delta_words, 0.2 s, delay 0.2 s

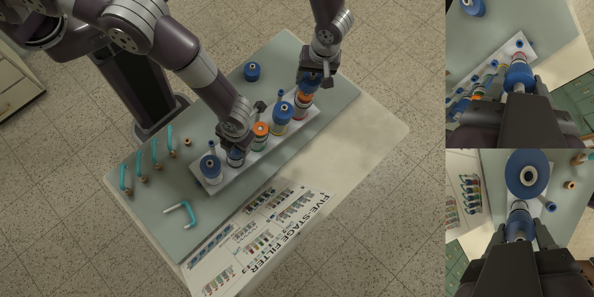R 2 839 293, 0 100 0, -81 0 59, 59. L 219 785 473, 0 100 1, 99 0 -16, 58. Base. Camera 1854, -4 95 32, 100 4 0

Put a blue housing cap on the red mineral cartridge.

R down 2 away 1 cw 49 tipright 1 close 10 L left 2 down 19 near 14 ccw 8 close 10 B500500500
